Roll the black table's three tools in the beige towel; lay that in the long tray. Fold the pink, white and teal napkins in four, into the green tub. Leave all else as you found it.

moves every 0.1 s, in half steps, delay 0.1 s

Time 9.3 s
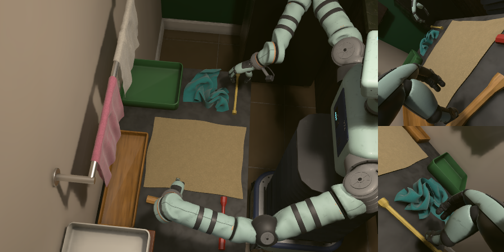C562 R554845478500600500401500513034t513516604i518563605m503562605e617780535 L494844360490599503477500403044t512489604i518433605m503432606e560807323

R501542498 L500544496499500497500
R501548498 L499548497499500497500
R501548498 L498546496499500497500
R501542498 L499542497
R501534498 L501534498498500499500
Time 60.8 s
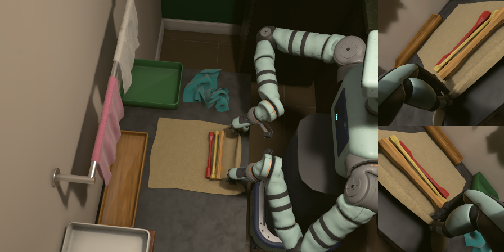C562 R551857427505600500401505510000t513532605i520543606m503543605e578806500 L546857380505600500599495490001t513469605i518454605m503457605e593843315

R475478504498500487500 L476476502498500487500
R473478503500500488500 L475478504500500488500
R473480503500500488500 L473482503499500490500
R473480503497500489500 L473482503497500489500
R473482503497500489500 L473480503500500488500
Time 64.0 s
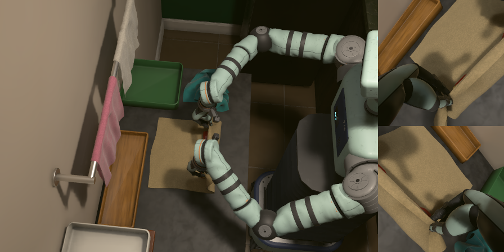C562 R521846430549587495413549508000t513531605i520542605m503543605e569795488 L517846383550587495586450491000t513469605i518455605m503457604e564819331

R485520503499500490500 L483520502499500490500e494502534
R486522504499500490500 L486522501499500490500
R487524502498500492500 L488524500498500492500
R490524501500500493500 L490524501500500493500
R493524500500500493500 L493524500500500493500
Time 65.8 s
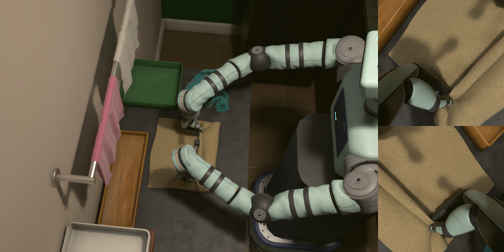C562 R514861431564577494424564508000t513531605i520542605m503542604e566802473 L510861383563577494577436492000t514469605i518455605m503457605e562819343

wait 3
Rt501516494i497490496m501498499 Lt501483493i499506497m500503498
Rt501506497i498499499m500504500 Lt500493497i500499499m500496500
Rt500495499i499511501m500511501 Lt499505499i500492501m500489501
Rt500491500i500513500m500512501 Lt499510500i500490501m500488501
Rt500490500i499515499m500512500 Lt499511500i500490501m500489501
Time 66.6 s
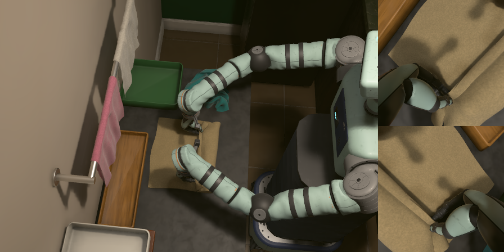C562 R514861431564577494424564508003t512531604i519546606m503547605e566802473 L510861384563577494577436492004t513469604i518452605m503452605e562819343

Rt500492500i499508499m500506500 Li500495500m500495500
Rt500497500i499502500m500502500 Lt500503500
hold
Lt500499500
Rt500501500
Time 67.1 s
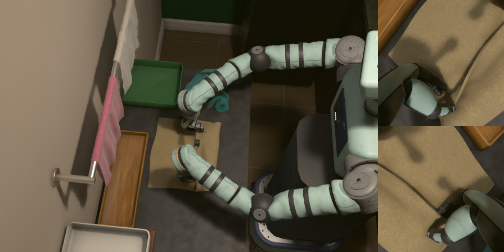C562 R514861431564577494424564508023t512521604i518557606m503557605e566802473 L510861384563577494577436492023t512479605i518443605m503443605e562819343

hold
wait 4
R504496500
hold
hold
R501488503500500504500t500497500i500502500m500503500 L499488502501498503500t500503500i500497500m500497500
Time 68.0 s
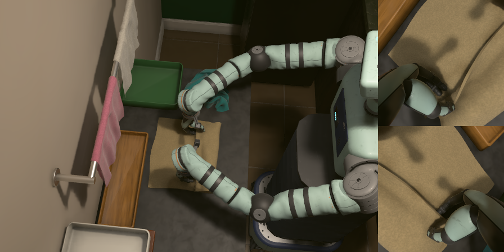C562 R514861431564577494424564508022t512522604i517557606m503557605e566802473 L510861384564577494577436492022t512478604i518443605m503443605e562819343

R495478504499500509500t500492500i500508500m500508500 L495478504502498508500t500509500i500492500m500492500
R493468505499500513500t500486500i500513500m500513500 L493468508504500514500t500514500i500487500m500487500
R493464505501502519500t500483500i500517500m500516500 L492462509503500518500t500517500i500483500m500484500
R497466505500502521500t500482500i500518500m500518500 L496466507505498519500t500518500i500482500m500482500
R502472501500500521500t500483500i500518499m500518500 L503474506505498519500t500518499i500482499m500482500
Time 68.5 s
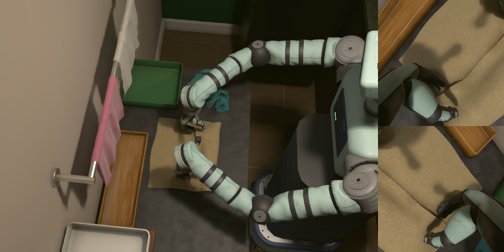C562 R512856432555583494417556508047t512510605i518569606m503569605e567800478 L508856385556583496582444491047t512490605i518430606m503431605e562818341

R505478499500500521500t500485499i500513499m500515500 L507478504504498521500t501515499i500487499m500485500
R507480500498502520500i500508498 L508478502506498522500
R510482499498502520500 L511480502507500520500t500504499i500497499
R513482498498500522500 L511482502505500519500
R514484499498500522500 L513484501505500519500
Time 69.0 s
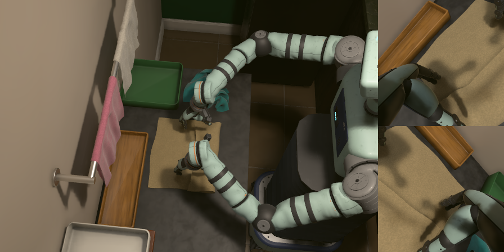C562 R512850432538592492408538508081t512491603i518588605m503589606e569798488 L508850387538592501592462490081t513510603i518411604m503410606e565823335

R515486497500502521500 L518486501507500520500
R519488495500502521500 L521486500507498520500
R523488493498500520500 L522488502507498520500
R527490493498500520500 L528490500504500521500
R529492494500502521500 L531492499504500521500
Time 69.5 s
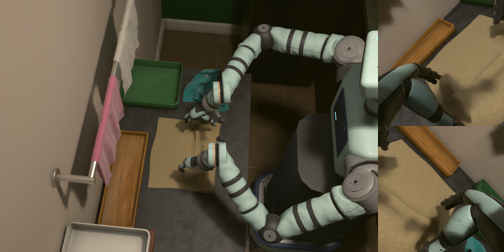C562 R516847430517598491402518509081t512490603i518588605m503589605e573799496 L512847387519598506598482490081t513511603i518411604m503410606e570828328

R530494492500500521500 L531494499506498517500
R529496494500500516500 L529496498505498515500
R523496493500500512500 L524498498503500511500
R517496494499500509500 L519498499500500507500
R511498497 L510498499501500503500
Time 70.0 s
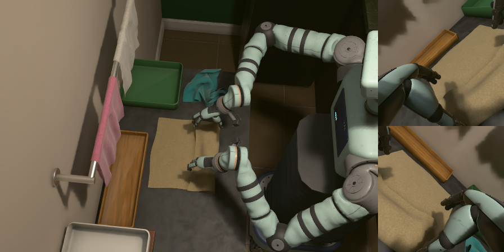C562 R522846429500600490400501509081t512490603i518588605m503589605e576801500 L519846387503599510599498490081t513511603i518411604m503410606e577834323

L504496500
hold
hold
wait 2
L500498500
hold
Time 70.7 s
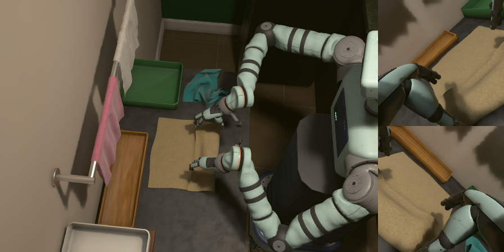C562 R523846428499599490400500509081t512490603i518588605m503589605e576802500 L520846387501599511599500490081t513511603i518411604m503410606e578835322

hold
hold
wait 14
R504508500t500501501i500499501m500498500 L504508500499500502500t500498501i500502501m500502500
R505520499 L505520499
R508530498501500503500 L507530500500500504500
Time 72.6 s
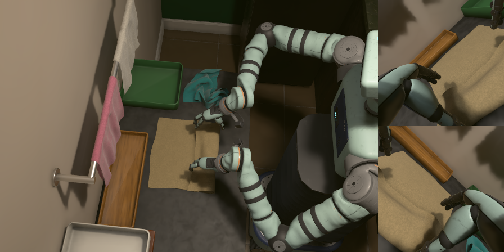C562 R524848428499599490400500509081t512490603i518587605m503589605e576803500 L520848387501599510599500490081t513510603i518411604m503411606e578835322

R508536498501500505500 L509536501
R510540499501500505500i500501500 L509538501500500504500
R510540499502500504500 L508538502500500504500
R508536498 L509536501
R508530498501500503500 L507530500501500503500
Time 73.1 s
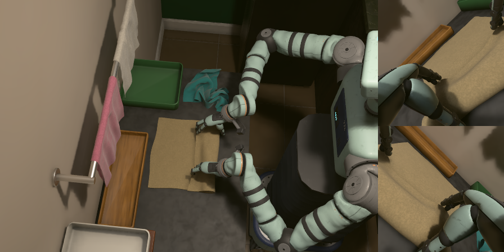C562 R525859428495600492400496509081t512491604i518588605m503588605e579809499 L521859387497599510599504490081t513509604i518413605m503412606e583839321

R508522498 L504522500
R505514499501500503500 L504514500499500502500
R503506499 L504506500
hold
hold
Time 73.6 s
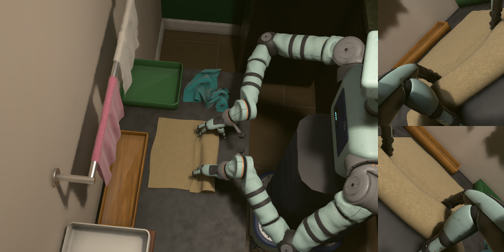C562 R526864427494599492401494509081t512491604i518588605m503588605e580813498 L522864387496599509599505490081t513509604i518413605m503412606e586841320

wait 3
R500498500
hold
R502496501
hold
hold
Rt500503501i500499501 Lt500499500i500501500
Rt500509501i500493501m500494500 Lt500494501i500507501m500506500
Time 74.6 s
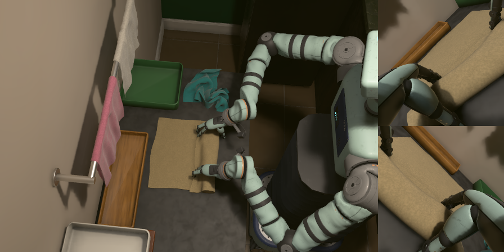C562 R526864428494599492401494509081t512491604i518588605m503588605e580813499 L522864387496599509599505490081t513509604i518413605m503412606e586841320

Rt500514501i500488501m500489500 Lt500489501i500512501m500511500
Ri500488500m500489500 Li500512500m500511500
Rt500509500i500490500m500488500 Lt500491500i500510500m500511500
Rt500503500i500489500m500488500 Li500509500m500512500
Rt500498500i500501500m500488500 Lt500497498i500511500m500512500
